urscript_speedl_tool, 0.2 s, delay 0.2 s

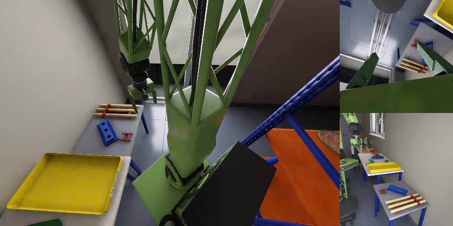R -131 451 418, 0 100 0, -81 0 -58, 104. Base. Head -43 51. Camera 989, 0 78 63, 100 0 0

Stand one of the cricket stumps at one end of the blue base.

speedl(in_tool([-0.001, 0.000, 0.086, 0.00, 0.00, 0.00]), a=5)
rq_move(0)
set_base([0.000, 0.000, 0.00])
set_head([0.00, 0.00])
